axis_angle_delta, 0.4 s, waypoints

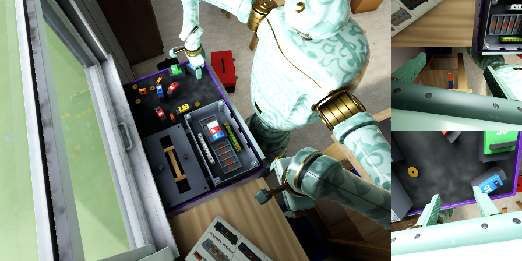R 354 -246 112, 0 1 -100, 0 -100 -1, 62. L 347 368 303, -2 0 -100, -23 -97 0, 110. Base. Camera 548 376 907, -9 -40 -91, -92 38 -8

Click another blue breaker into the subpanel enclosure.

right position: -1.2 -7.5 -0.9; rotation: -0.02 -0.01 1.00 24.7
left position: 0.0 0.0 0.0; rotation: 0.98 -0.15 -0.09 0.1
base: 0.0 0.0 0.0
